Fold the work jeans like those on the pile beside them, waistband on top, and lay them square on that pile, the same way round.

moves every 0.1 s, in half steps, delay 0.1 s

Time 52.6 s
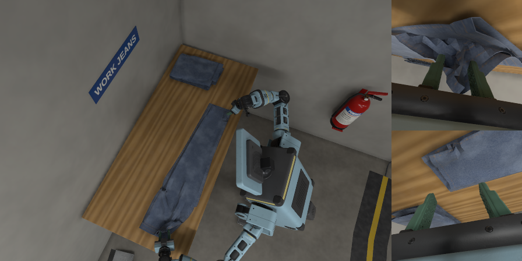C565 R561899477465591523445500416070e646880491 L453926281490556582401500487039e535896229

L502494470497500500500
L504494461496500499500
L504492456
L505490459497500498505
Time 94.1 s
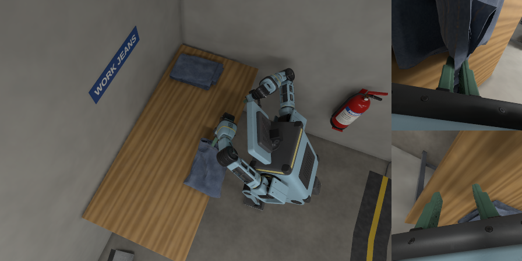C565 R594900498477594527411491455050e660874533 L530912415458569442464428440010e546851374

L507524515
L507526515503498500500
L508530516503498500500
L508532516503496500500
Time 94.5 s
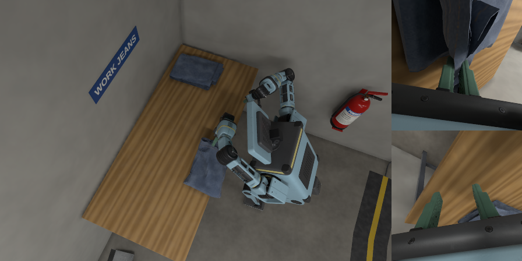C565 R594900498477594527411491455050e660874533 L531917418459570442465429439010e546855377

L508530516503496500500
L507530515503496500500
L506526512503496500500
L503522510
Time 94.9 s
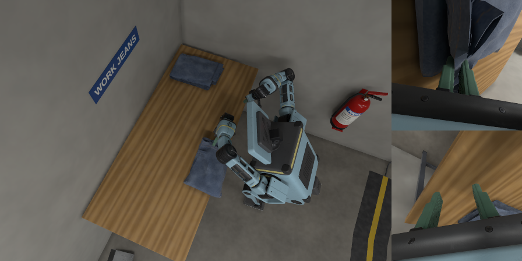C565 R594900498477594527411491455050e660874533 L532924421461571442467430437010e546860381

L501512506500498500500
hold
L502500501
hold
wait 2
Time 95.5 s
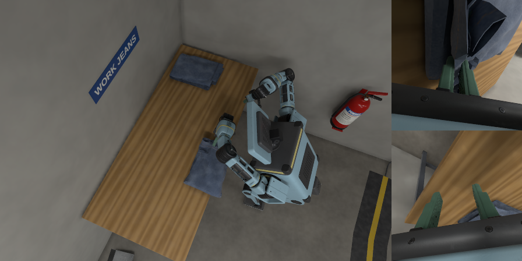C565 R594900498477594527411491455050e660874533 L533926422462572441468430436010e546862383

L500500500501500498510
L502498501501500498520e504490498
Le504492501
L500496503503500500516
L500496503
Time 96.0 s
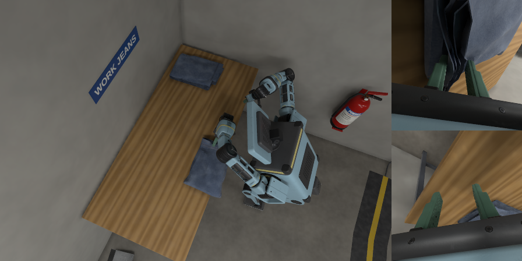C565 R594900498477594526411491455050e660874533 L533926423463572442467431436030e546861383

L502494504
L505494511508500496500
L508492520516500492500
L513488529517500490500
